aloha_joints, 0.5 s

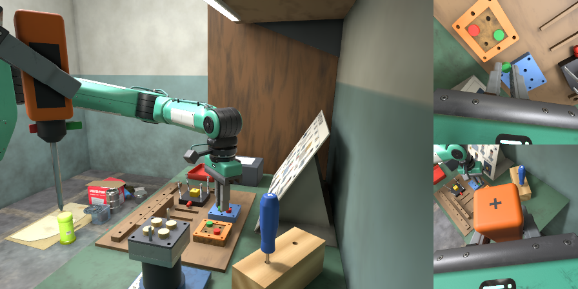R joints 120 74 -98 127 -84 51 -163, 537 -241 375, 59 52 -62, 66 -75 0, 42. L joints 76 22 -80 73 76 -91 -97, 696 112 65, 0 1 -100, -54 84 0, 14. Torso joints 642. Base. Camera 736 -549 387, -8 97 -24, 100 8 1
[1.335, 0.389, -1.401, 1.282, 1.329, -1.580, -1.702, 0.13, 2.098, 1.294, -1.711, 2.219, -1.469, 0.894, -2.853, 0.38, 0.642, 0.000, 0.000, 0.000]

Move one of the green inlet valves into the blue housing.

[1.329, 0.520, -1.398, 1.340, 1.347, -1.571, -1.773, 0.00, 2.098, 1.296, -1.711, 2.219, -1.468, 0.895, -2.855, 0.29, 0.642, 0.000, 0.000, 0.000]
